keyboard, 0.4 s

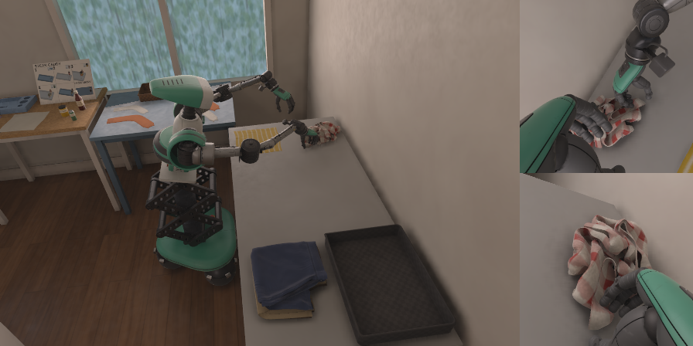R 205 1151 1698, 4 100 4, 68 -5 73, 38, tips 15 20 125, 21 73 125, 4 74 126, -13 74 122, -28 76 109. L 83 991 1822, 7 100 -3, -88 8 47, 45, tips 15 -17 124, 21 -76 125, 4 -77 125, -13 -77 122, -28 -79 109. Base. Camera 1173, -4 62 78, 100 6 0

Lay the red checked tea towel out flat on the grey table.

R> f5 L> x1
